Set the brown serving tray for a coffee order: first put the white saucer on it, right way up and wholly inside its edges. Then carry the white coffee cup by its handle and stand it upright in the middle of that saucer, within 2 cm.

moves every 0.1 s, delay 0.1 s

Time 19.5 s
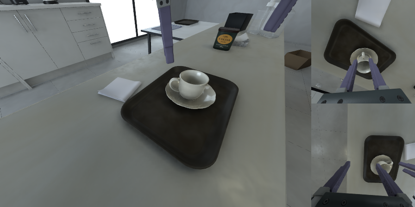C546 R539507275500600500424500565080e561464227 L507527313520598500497500600034e440464305

hold
hold
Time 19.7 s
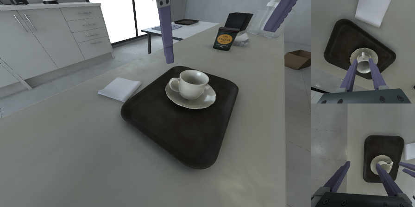C546 R539507275500600500424500565080e561464227 L507527313520598500497500600034e440464305

hold
hold
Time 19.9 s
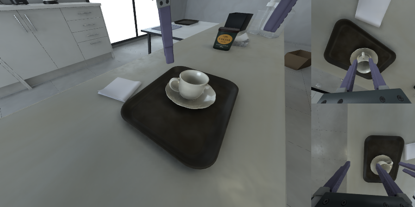C546 R539507275500600500424500565080e561464227 L507527313520598500497500600034e440464305

done
